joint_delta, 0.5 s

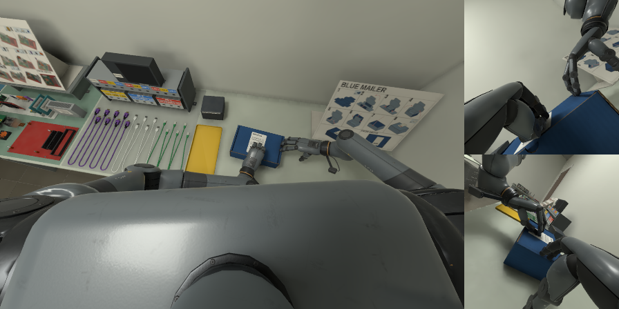R joints -15 62 -19 100 118 -43 -86, 366 -304 872, 9 27 -96, 47 83 28, 96, tips 17 -11 123, 28 100 125, 6 105 125, -18 104 121. L joints 27 13 -95 86 112 68 -71, 390 -154 885, 69 -34 -64, -57 29 -77, 0, tips 16 -45 119, 24 -54 125, 6 -52 126, -13 -52 121. Torso joints 839. Base. Head -3 69. Camera 104 -1 1568, 36 -2 -93, -5 -100 0

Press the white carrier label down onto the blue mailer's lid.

R509508482501479511522486t500500500i499488502m500497501r500500500 L492511495520496508491500t500497499i500505498m500503498r500499500 B500500500
